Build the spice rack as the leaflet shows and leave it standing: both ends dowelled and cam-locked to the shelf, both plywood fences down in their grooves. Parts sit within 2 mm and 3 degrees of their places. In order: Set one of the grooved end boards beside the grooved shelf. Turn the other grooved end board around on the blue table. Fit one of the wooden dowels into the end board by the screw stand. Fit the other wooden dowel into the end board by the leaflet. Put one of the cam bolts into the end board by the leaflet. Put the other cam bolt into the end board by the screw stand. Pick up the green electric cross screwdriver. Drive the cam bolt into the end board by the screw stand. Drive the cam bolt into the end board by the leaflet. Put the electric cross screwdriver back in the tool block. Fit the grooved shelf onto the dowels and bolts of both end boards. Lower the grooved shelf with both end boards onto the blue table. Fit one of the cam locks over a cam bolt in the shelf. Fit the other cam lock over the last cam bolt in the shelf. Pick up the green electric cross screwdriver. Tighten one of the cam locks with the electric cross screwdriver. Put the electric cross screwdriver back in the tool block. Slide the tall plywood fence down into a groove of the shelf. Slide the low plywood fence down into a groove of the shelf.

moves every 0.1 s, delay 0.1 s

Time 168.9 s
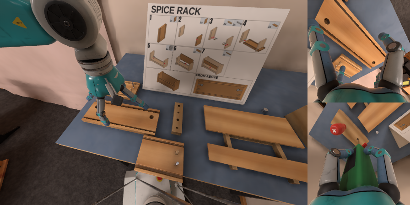C551 R628521286499600500515500599035t500476622i524500622m500525622r476500622e644437221 L473563299500600500478500402114t500563623i595500609m500436623r410500614e403503280 E495552

hold
R500498499500499500500
hold
hold
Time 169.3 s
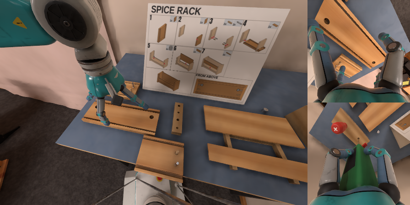C551 R628521285500600500514500599035t500476622i524500622m500525622r476500622e644437221 L473563299500600500478500402114t500563623i595500609m500436623r410500614e403503280 E495552

R499499499
R499504499
R500511498
R500513499500501499500
R500513499
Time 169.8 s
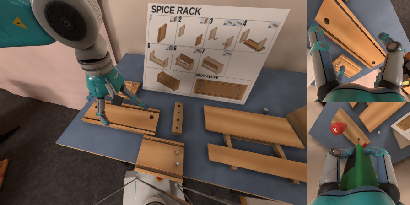C551 R628524285500600500514500599035t500476622i524500622m500525622r476500622e644437222 L473563299500600500478500402114t500563623i595500609m500436623r410500614e403503280 E495552

R500515499
R500518499
R500524499
R500531498
